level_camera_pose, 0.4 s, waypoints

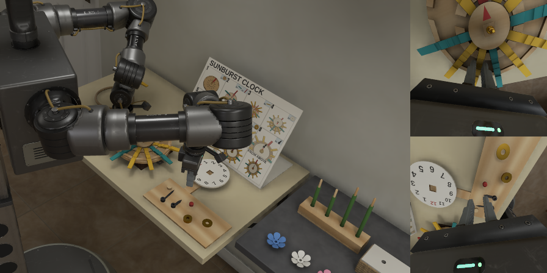R 62 1041 1061, 0 100 0, -23 0 -97, 21. L -176 1089 1272, 0 100 2, 28 2 -96, 13. Base. Camera 1138, 6 63 77, 99 -10 0
R516760515500600500477500403021 L456772568500600502528502404013 B500500500

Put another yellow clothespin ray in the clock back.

L456772568500600500529500404028
